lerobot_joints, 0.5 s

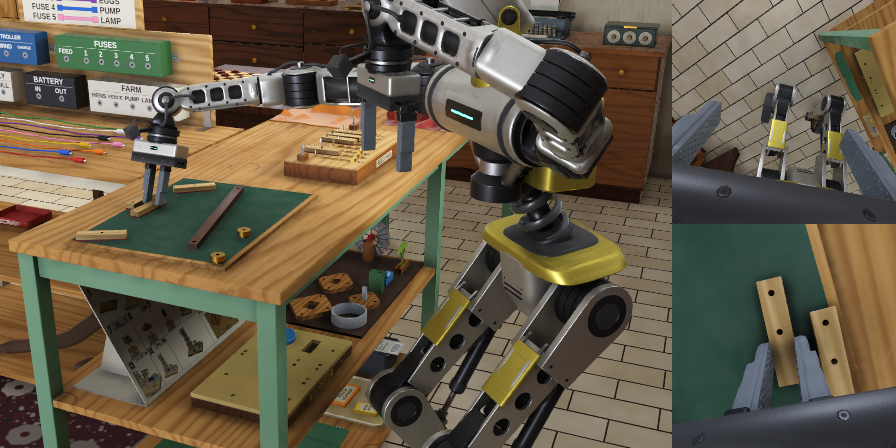R joints 81 54 -85 40 -74 74 -60, 564 -492 789, 25 24 -94, 68 -73 0, 21. L joints 125 45 -89 113 124 -103 72, 333 161 1040, 0 0 -100, 0 -100 0, 110. Torso joints 290. Base. Camera 845 1227 1371, -35 -87 -35, -93 38 1
{"right_j1.pos": 80.9, "right_j2.pos": 54.2, "right_j3.pos": -85.4, "right_j4.pos": 40.2, "right_j5.pos": -73.7, "right_j6.pos": 73.6, "right_j7.pos": -60.4, "right_grip.pos": 19, "left_j1.pos": 124.8, "left_j2.pos": 45.4, "left_j3.pos": -88.6, "left_j4.pos": 113.4, "left_j5.pos": 123.5, "left_j6.pos": -103.4, "left_j7.pos": 72.4, "left_grip.pos": 100, "t1.pos": 290.0, "forward.pos": 0.0, "left.pos": 0.0, "turn_left.pos": 0.0}

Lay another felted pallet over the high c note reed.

{"right_j1.pos": 86.9, "right_j2.pos": 64.0, "right_j3.pos": -85.4, "right_j4.pos": 53.9, "right_j5.pos": -76.8, "right_j6.pos": 77.5, "right_j7.pos": -50.4, "right_grip.pos": 0, "left_j1.pos": 124.9, "left_j2.pos": 45.4, "left_j3.pos": -88.6, "left_j4.pos": 113.4, "left_j5.pos": 123.6, "left_j6.pos": -103.4, "left_j7.pos": 72.4, "left_grip.pos": 100, "t1.pos": 290.0, "forward.pos": -0.1, "left.pos": 0.0, "turn_left.pos": 0.0}
